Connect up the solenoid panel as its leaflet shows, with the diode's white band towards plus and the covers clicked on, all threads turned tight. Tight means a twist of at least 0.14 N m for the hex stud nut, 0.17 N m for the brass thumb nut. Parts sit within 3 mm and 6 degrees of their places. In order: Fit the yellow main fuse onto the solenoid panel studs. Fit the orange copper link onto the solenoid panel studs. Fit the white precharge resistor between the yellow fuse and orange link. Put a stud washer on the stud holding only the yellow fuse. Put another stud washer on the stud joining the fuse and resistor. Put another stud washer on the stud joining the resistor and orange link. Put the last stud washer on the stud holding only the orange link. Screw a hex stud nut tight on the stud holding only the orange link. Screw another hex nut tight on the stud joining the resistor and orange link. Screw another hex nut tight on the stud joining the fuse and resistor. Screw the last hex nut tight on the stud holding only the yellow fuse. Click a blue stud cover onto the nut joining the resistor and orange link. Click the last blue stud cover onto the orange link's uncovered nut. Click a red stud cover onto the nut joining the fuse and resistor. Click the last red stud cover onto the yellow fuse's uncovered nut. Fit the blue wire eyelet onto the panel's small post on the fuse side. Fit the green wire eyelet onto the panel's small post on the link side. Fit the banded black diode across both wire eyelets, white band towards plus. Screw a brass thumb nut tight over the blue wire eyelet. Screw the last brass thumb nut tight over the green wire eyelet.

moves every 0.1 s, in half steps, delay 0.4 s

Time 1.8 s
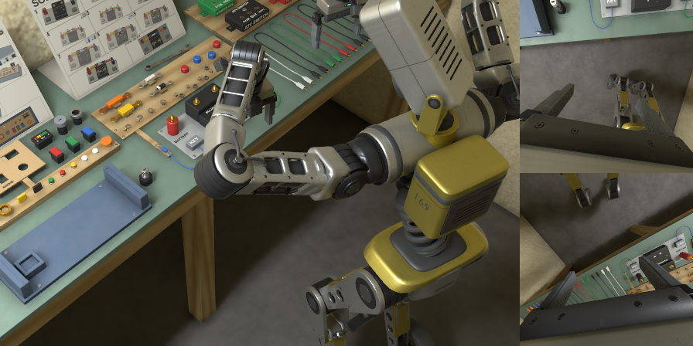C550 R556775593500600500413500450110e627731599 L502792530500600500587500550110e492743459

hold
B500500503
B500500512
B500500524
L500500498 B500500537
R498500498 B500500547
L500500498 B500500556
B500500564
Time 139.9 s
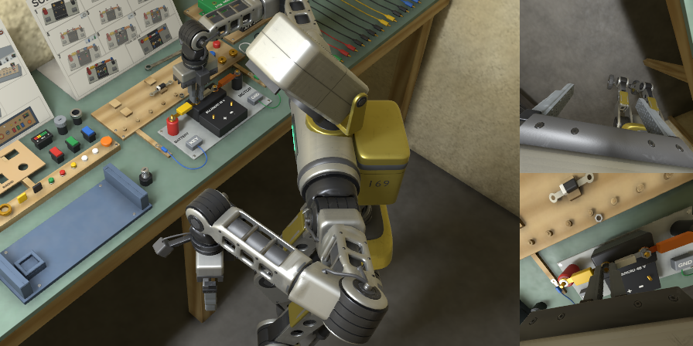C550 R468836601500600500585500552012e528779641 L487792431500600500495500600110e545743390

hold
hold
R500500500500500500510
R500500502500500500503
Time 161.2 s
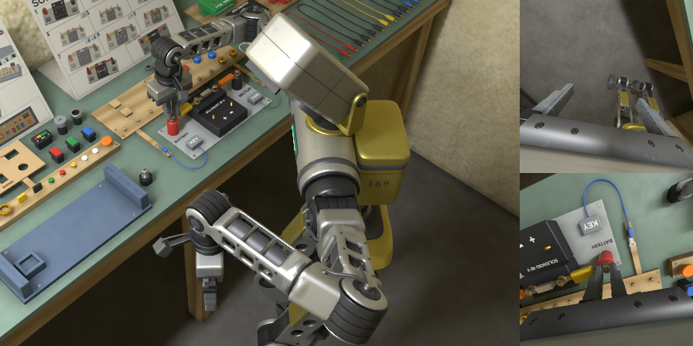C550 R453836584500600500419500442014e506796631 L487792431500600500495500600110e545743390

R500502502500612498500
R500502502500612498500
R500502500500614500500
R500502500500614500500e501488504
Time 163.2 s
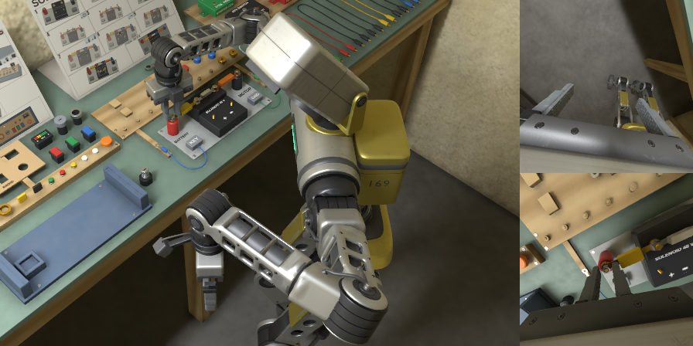C550 R453836584500600500582500557024e506797630 L487792431500600500495500600110e545743390

R500500500498388500500
R500500500498388500500
R500500500500388502500
R500500500500388502500
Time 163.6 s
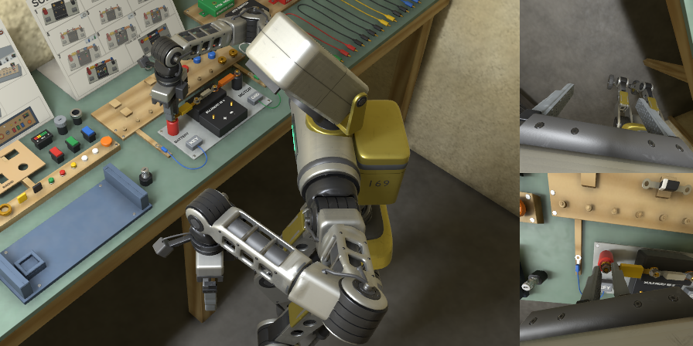C550 R453836584500600500528500596019e506796631 L487792431500600500495500600110e545743390

R500500500500388500500
R500500500500388500500
R500500500500388500500
R500500500500388500500
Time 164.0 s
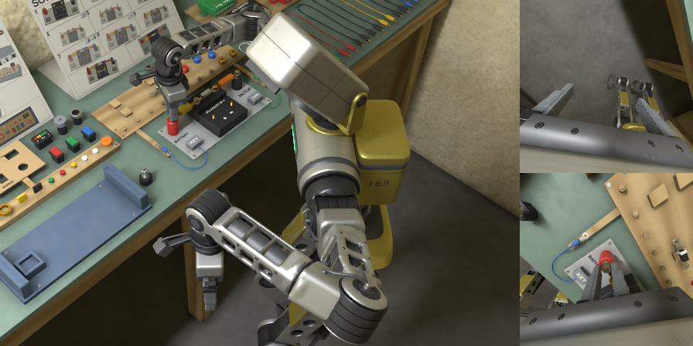C550 R453836584500600500446500584019e506795631 L487792431500600500495500600110e545743390

R500500500500388500500
R500500500500388502500
R500500500500386502500
R500500500500386500500
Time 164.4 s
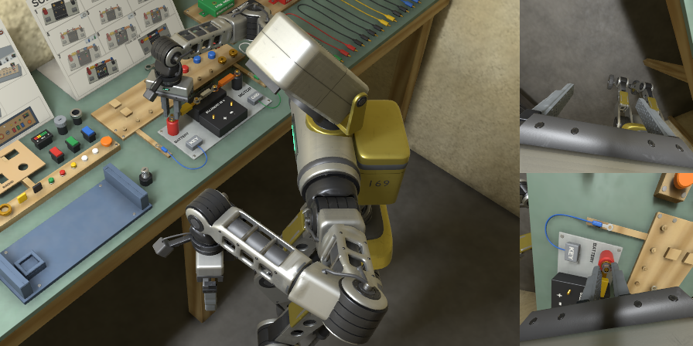C550 R453836584500600500401500516019e506794631 L487792431500600500495500600110e545743390

R500500500500388500500
R500500500500388500500
R500500500500388500500
R500500500500388500500
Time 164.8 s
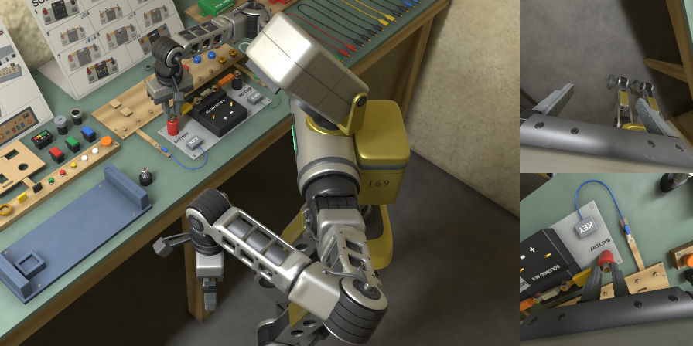C550 R453836584500600500423500436019e506793632 L487792431500600500495500600110e545743390

R500500500500388502500
R500500500500396502500
R500500502502434500500
hold
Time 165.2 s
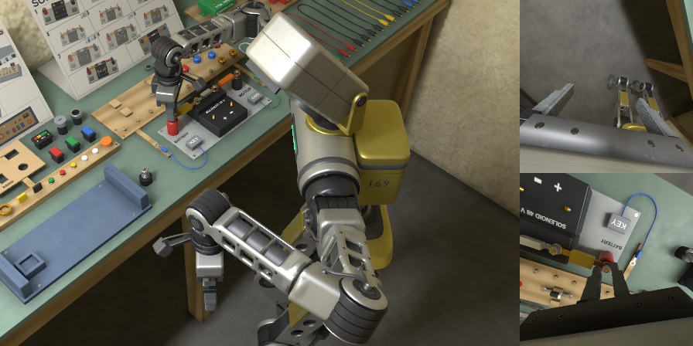C550 R453836584500600500498500400019e506792632 L487792431500600500495500600110e545743390

hold
hold
R500500498500504500481
R500500498498514500500
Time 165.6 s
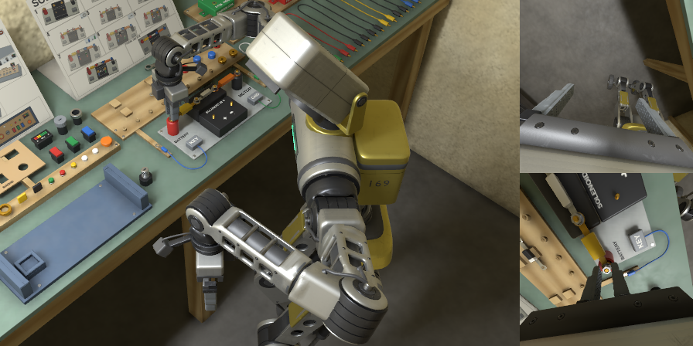C550 R453836584500600500555500417019e506792632 L487792431500600500495500600110e545743390

R500500500500552500500
R500500500500592500500
R500500500500610500500
R500500500500614500500
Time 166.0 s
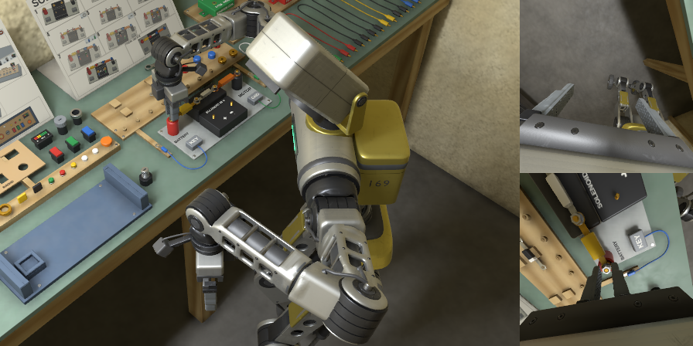C550 R453836584500600500553500415012e506792632 L487792431500600500495500600110e545743390

R500500500500616500500e500496502
R500500500500616500500
R500500500500614500500
R500500502498614500500
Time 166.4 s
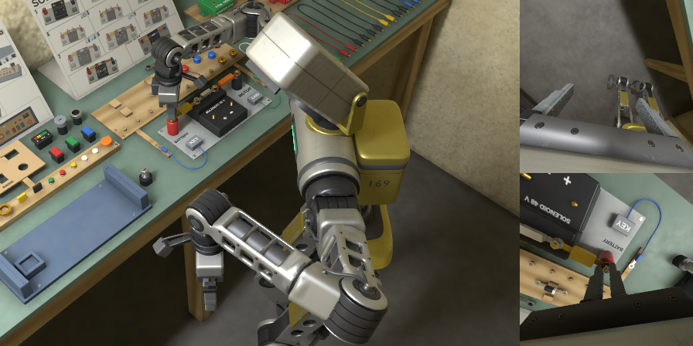C550 R453836584500600500488500401012e506793632 L487792431500600500495500600110e545743390

R500500502498614500500
R500500502500614498500
R500500502500616498500
R500500502500616500500
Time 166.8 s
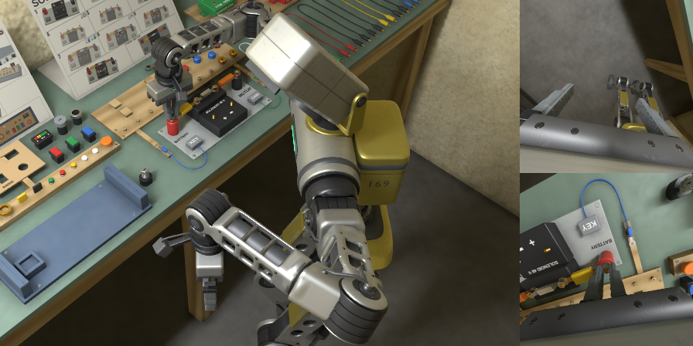C550 R453836584500600500417500445012e506793632 L487792431500600500495500600110e545743390

R500500502502614500500
R500500502500614498500
R500500502500614498500
R500500502500614498500
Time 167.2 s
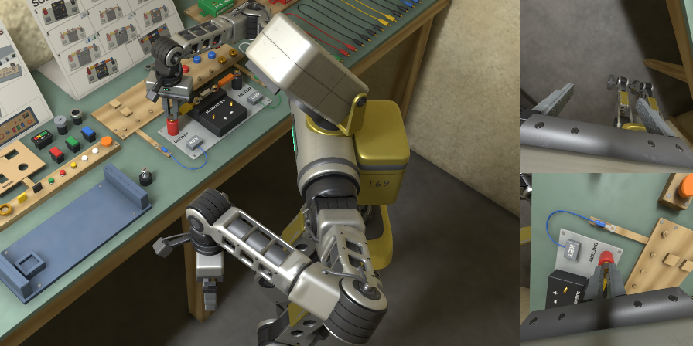C550 R453836584500600499404500528012e506794632 L487792431500600500495500600110e545743390

R500500502500616500500
R500500500500616500500
R500500500500614498500
R500500500500614498500
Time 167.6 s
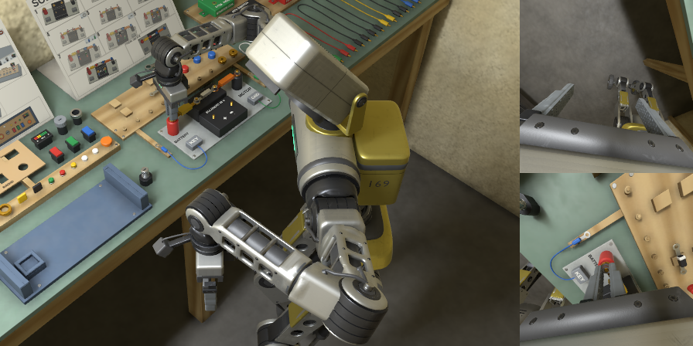C550 R453836584500600499459500591012e506795631 L487792431500600500495500600110e545743390

R500500500500614498500
R500500500500614500500
R500500500500614500500
R500500500500608500500
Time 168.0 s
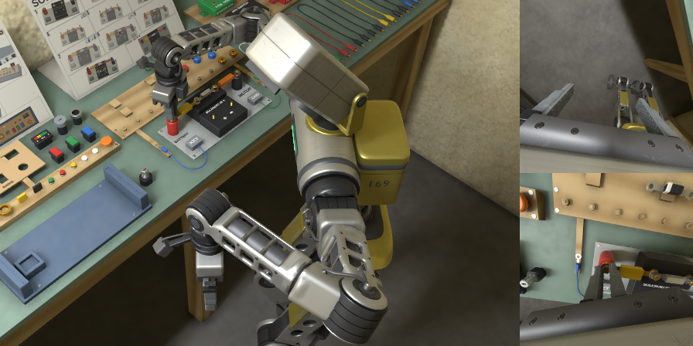C550 R453836584500600500543500590012e506796631 L487792431500600500495500600110e545743390

R500500500500568500500
hold
hold
hold
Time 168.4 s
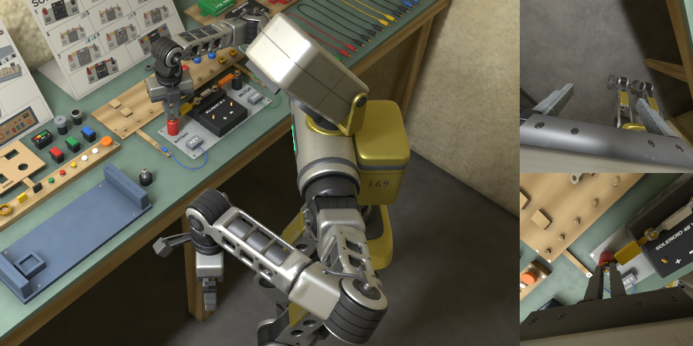C550 R453836584500600500597500526012e506798630 L487792431500600500495500600110e545743390

R500498500500496500510
R500498500500486500506
R500500500500448500500
R500502500500408500500
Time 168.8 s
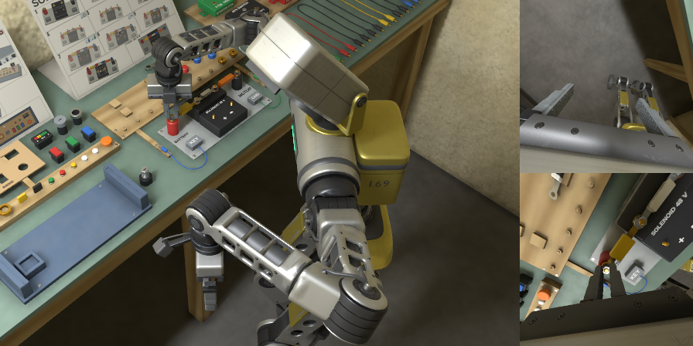C550 R453836584500600500600500507012e506798630 L487792431500600500495500600110e545743390

R500500500500390500500
R500500500500386500500
R500500500500384500500
R500500500500386500500
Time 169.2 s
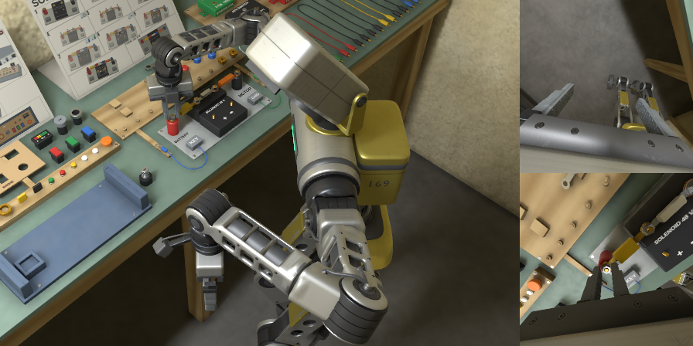C550 R453836584500600500594500534018e506798630 L487792431500600500495500600110e545743390

R500500500500386502500
R500500500500386502500
R500500500500386500500
R500500500500384500500
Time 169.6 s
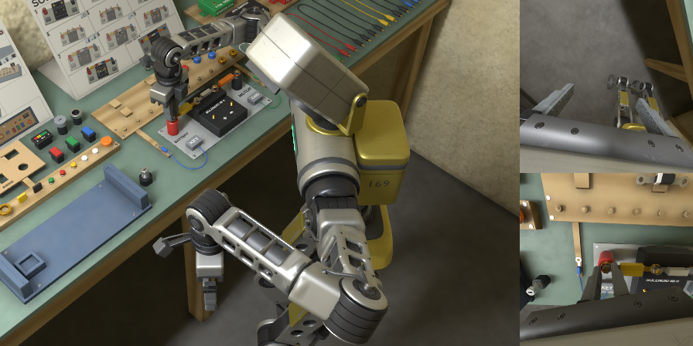C550 R453836584500600500535500594018e506797631 L487792431500600500495500600110e545743390

R500500500500384500500
R500500500500386500500
R500500500500386500500
R500500500500386502500
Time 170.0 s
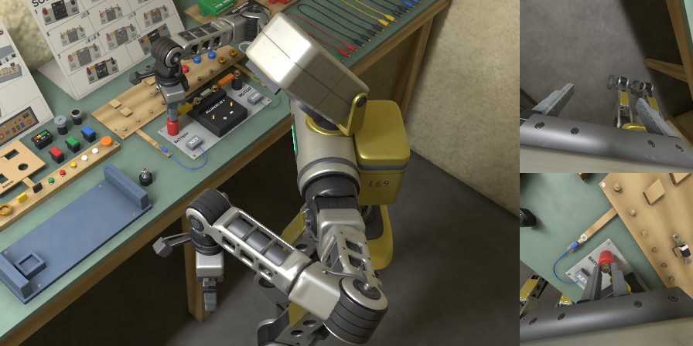C550 R453836584500600500452500588018e506795631 L487792431500600500495500600110e545743390

R500500500500386502500
R500500500500386500500
R500500500500384500500
R500500500500384500500
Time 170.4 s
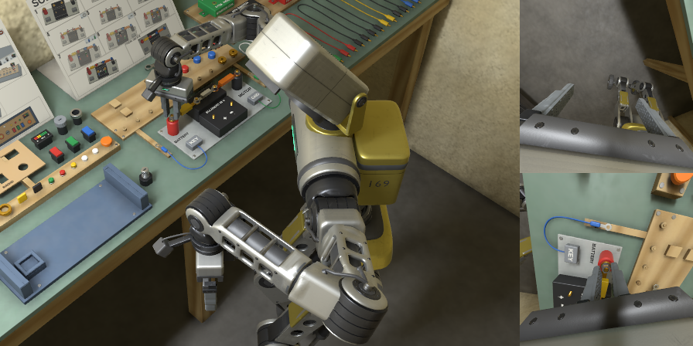C550 R453836584500600500402500520018e506794631 L487792431500600500495500600110e545743390

R500500500500386500500
R500500500500386500500
R500500500500386500500
R500500500500386502500
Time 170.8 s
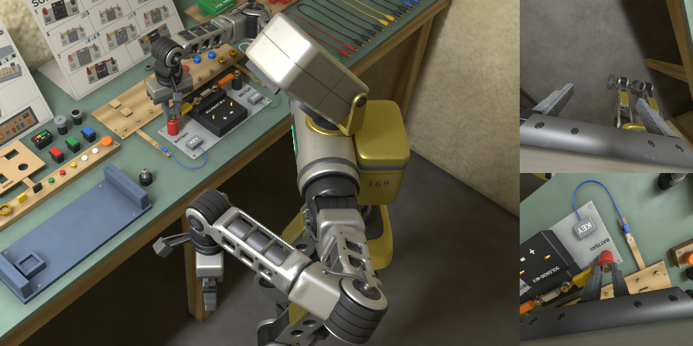C550 R453836584500600500422500438018e506793632 L487792431500600500495500600110e545743390

R500500500500386502500
R500500500502394500500
R500500500502434500500
R500500500500476500500
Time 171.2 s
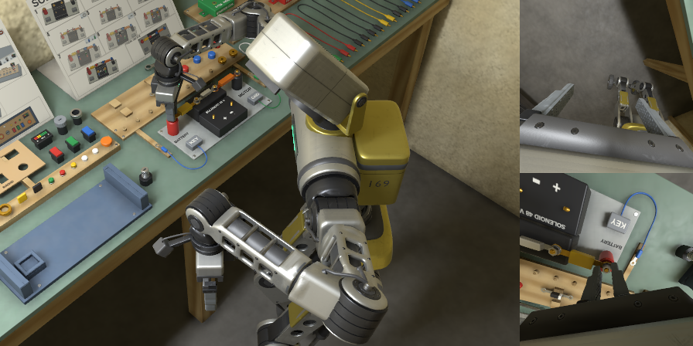C550 R453836584500600499496500400018e506793632 L487792431500600500495500600110e545743390

hold
hold
R500500500500504500482
R500500500500514500500
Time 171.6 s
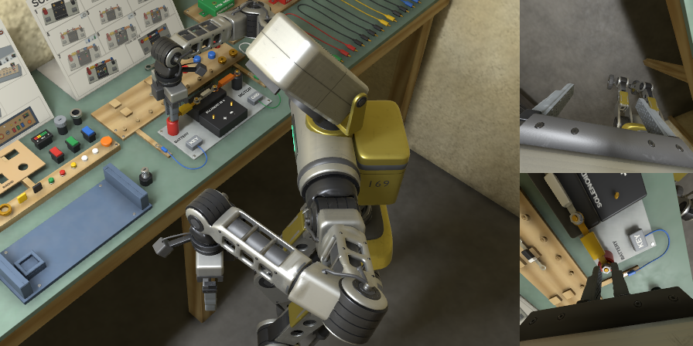C550 R453836584500600500555500416018e506792632 L487792431500600500495500600110e545743390

R500500500500552500500
R500500500500594500500e500498500
R500500500500612500500
R500500500500614500500
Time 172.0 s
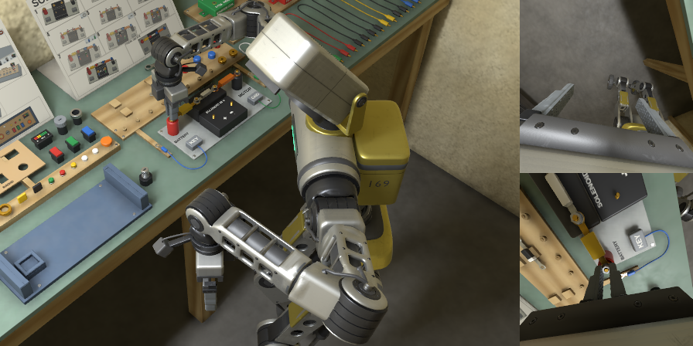C550 R453836584500600500554500416012e506792632 L487792431500600500495500600110e545743390

R500500500500614498500
R500500500498614498500
R500500500500614500500
R500500500500614500500
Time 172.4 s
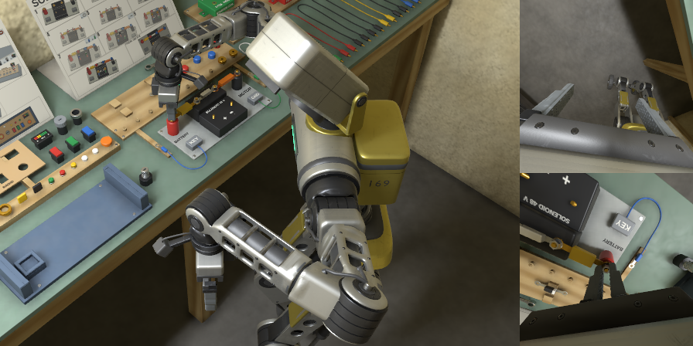C550 R453836584500600500488500401012e506792632 L487792431500600500495500600110e545743390

R500500500500614500500
R500500500500616500500
R500500500500616500500
R500500500500614500500
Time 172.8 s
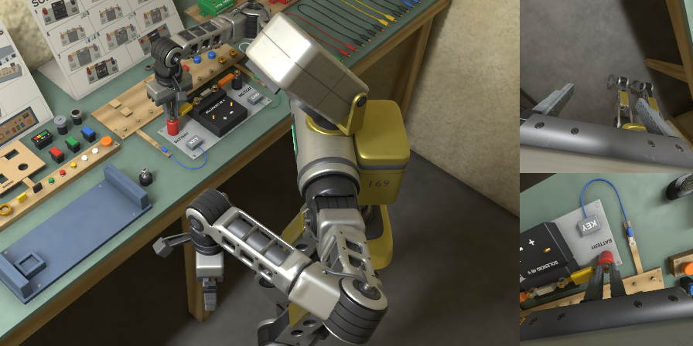C550 R453836584500600500417500445012e506793632 L487792431500600500495500600110e545743390

R500500500500614500500
R500500500500614500500
R500500500500614500500e500498502
R500500500500614500500
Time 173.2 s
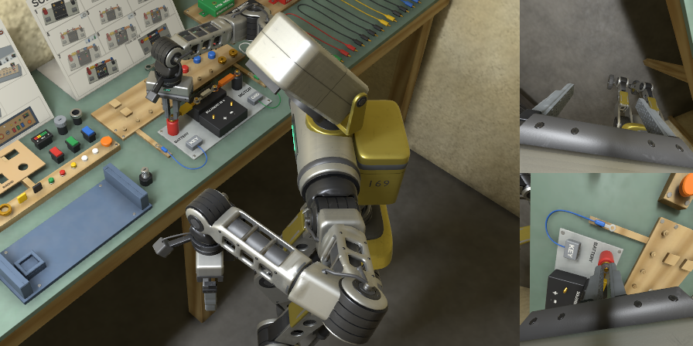C550 R453837584500600500404500528012e506794631 L487792431500600500495500600110e545743390

R500500500498616500500
R500500500498616500500
R500500500500614498500
R500500500500614498500
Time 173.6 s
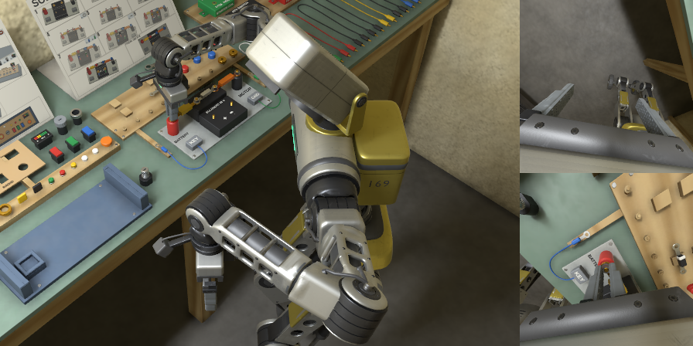C550 R453837584500600500459500591012e506795631 L487792431500600500495500600110e545743390

R500500500500614500500
R500500500500614500500
R500500500500614500500
R500500500500608500500
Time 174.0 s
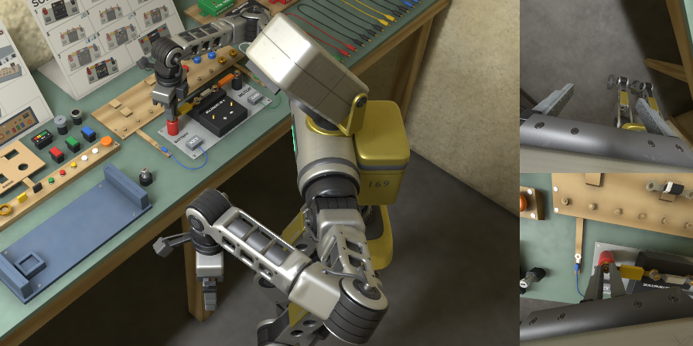C550 R453837584500600500543500590012e506796631 L487792431500600500495500600110e545743390

R500500500500568500500
hold
hold
hold
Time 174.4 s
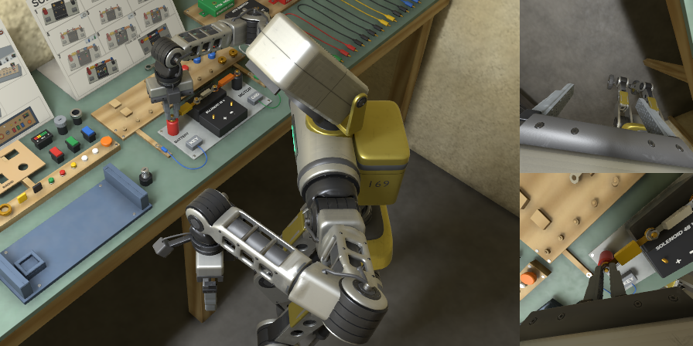C550 R453837584500600500597500526012e506798630 L487792431500600500495500600110e545743390

R500500500500496500510
R500498500500486500506
R500500502500448500500
R500500502500408500500
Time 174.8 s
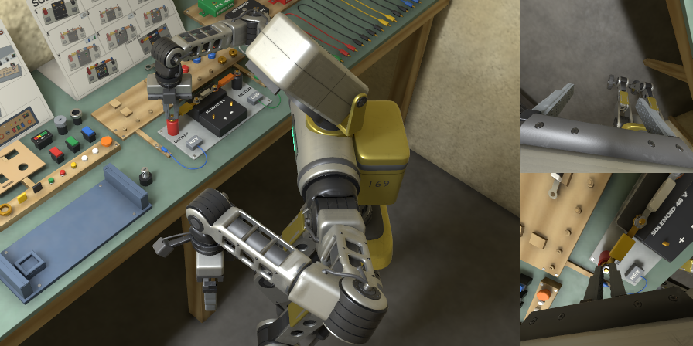C550 R453837584500600500600500506012e506798630 L487792431500600500495500600110e545743390

R500500500500390500500
R500500498500386500500
R500500498500384500500
R500500500500386500500
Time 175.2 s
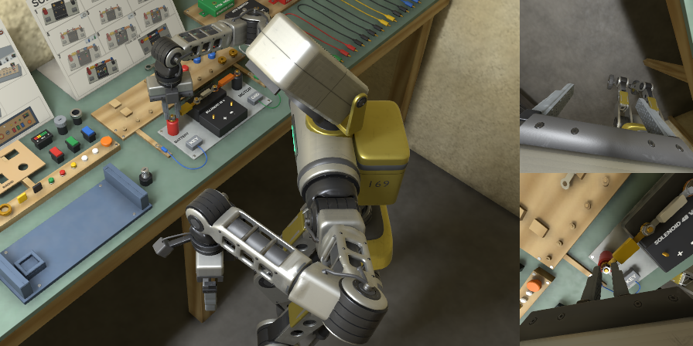C550 R453837584500600500594500534018e506798630 L487792431500600500495500600110e545743390

R500500500500386500500
R500500500500386500500
R500500502500386500500
R500500502500384500500
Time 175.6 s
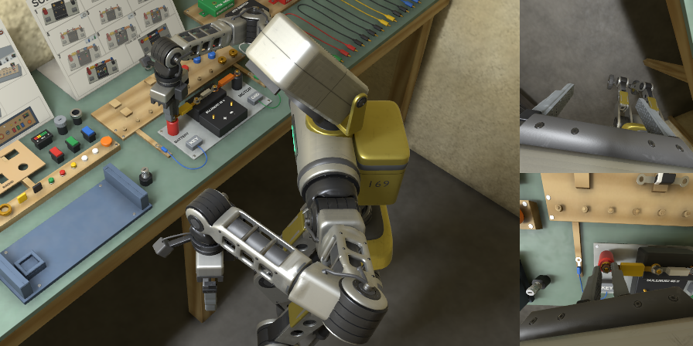C550 R453837584500600500535500594018e506797631 L487792431500600500495500600110e545744390

R500500500498384502500
R500500498498386500500
R500500500500386500500
R500500500500386500500
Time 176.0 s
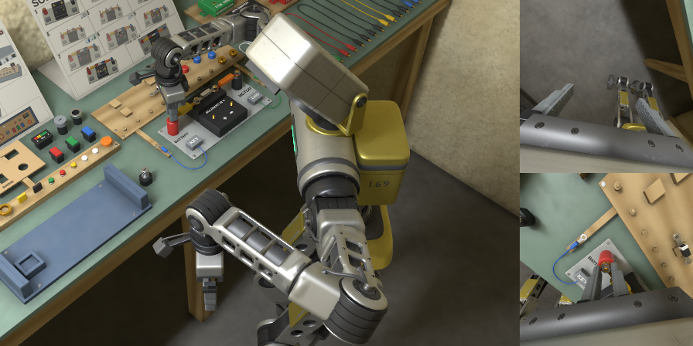C550 R453837584500600500452500588018e506795631 L487792431500600500495500600110e545743390

R500500500500386502500
R500500500500386502500
R500500500500384500500
R500500500500384500500
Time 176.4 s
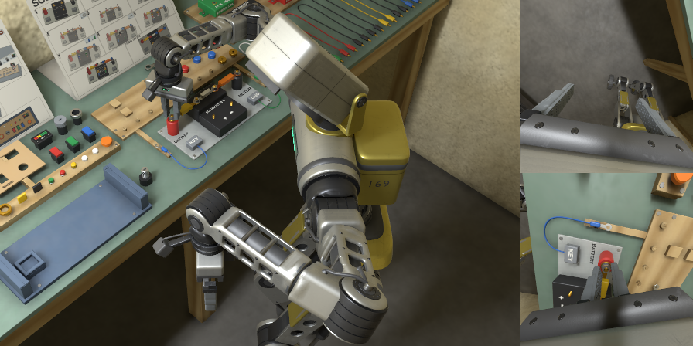C550 R453837584500600500402500520018e506794632 L487792431500600500495500600110e545743390

R500500500500386500500
R500500500500386500500
R500500500500386502500
R500500500500386502500
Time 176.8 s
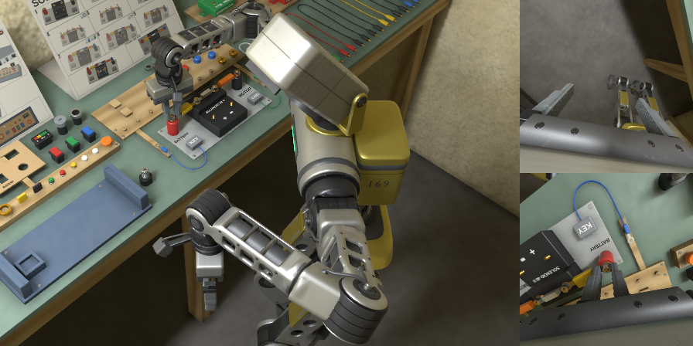C550 R453837584500600500422500438018e506793632 L487792431500600500495500600110e545743390

R500500500502386500500
R500500500502394500500
R500500500500434500500
R500500502500476500500
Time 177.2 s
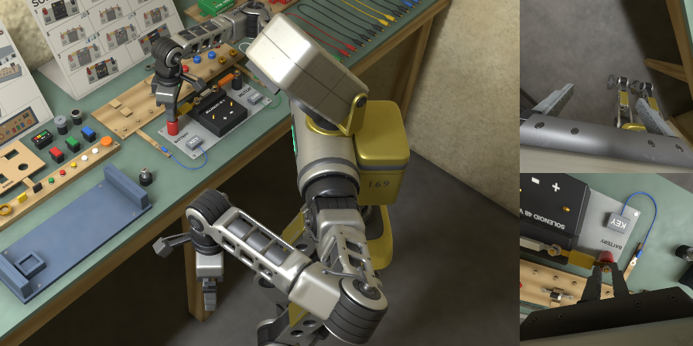C550 R453837584500600499496499400018e506793632 L487792431500600500495500600110e545743390

hold
R500500500
R500500500500502500482
R500500500500504500500
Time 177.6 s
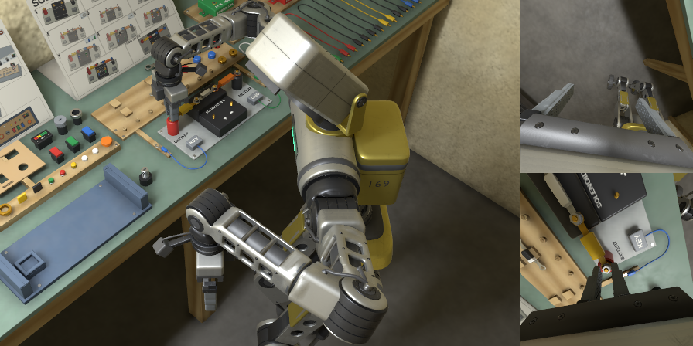C550 R453837584500600500555500416018e506792632 L487792431500600500495500600110e545743390

R498500500500514500500
R498500500500552500500
R498500500500592500500e502498502
R498500500500612500500
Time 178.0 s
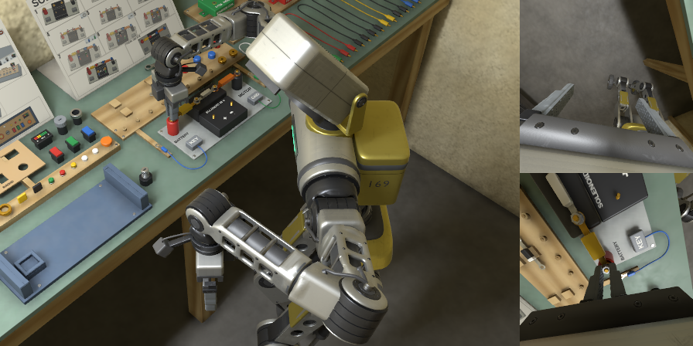C550 R453837584500600500555500416012e506792632 L487792431500600500495500600110e545743390

R498500500500616500500
R498500500500616500500
R498500502500616500500
R498500502500616500500
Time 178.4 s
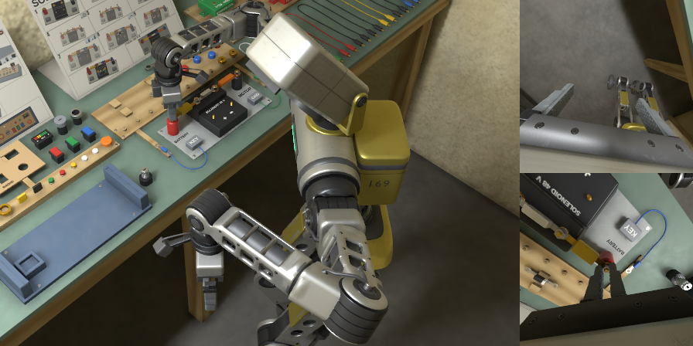C550 R453837584500600500510500401012e506792632 L487792431500600500495500600110e545743390

R498500502500614500500
R498500502500614500500
R500500502500616500500
R500500502500616500500
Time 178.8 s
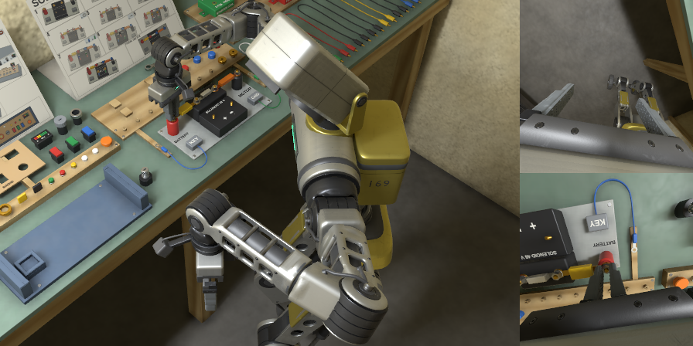C550 R453837584500600500430500428012e506793632 L487792431500600500495500600110e545743390

R500500502500616498500
R500500502500616498500
R500500502502616498500
R500500502502616498500
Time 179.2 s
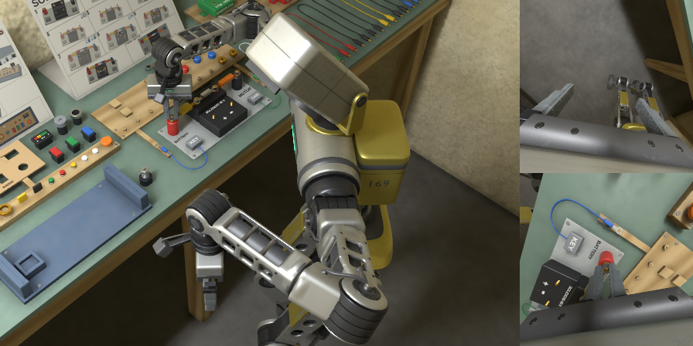C550 R453837584500600499400500506012e507794632 L487792431500600500495500600110e545743390

R500500502500614500500
R500500502500614500500e500500500
R500500502500614500500
R500500502500614500500
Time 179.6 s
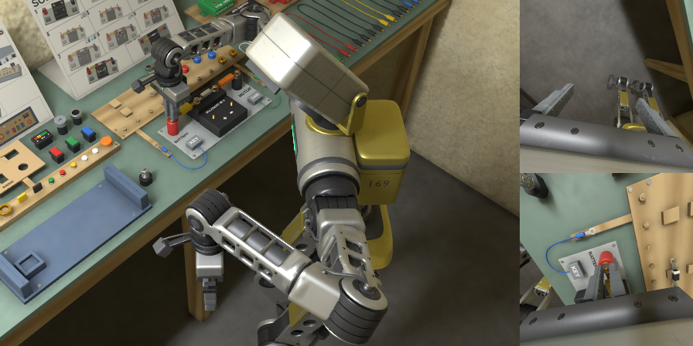C550 R453837584500600500441500581012e506795631 L487792431500600500495500600110e545743390

R500500500500616498500
R500500500500616498500
R500500500500614500500
R500500500500614500500
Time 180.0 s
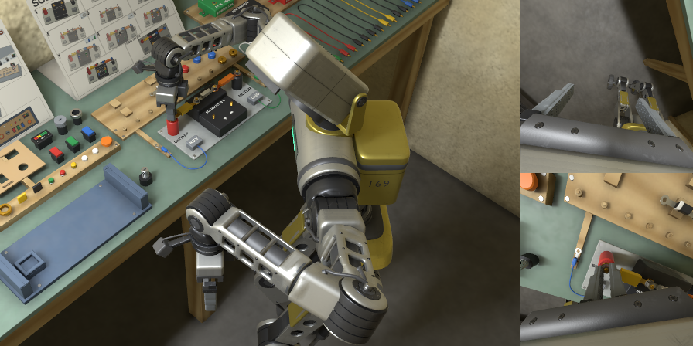C550 R453837584500600500523500597012e506796631 L487792431500600500495500600110e545743390

R500500500500606500500
R500500500500566500500
R500500500500524500500
hold
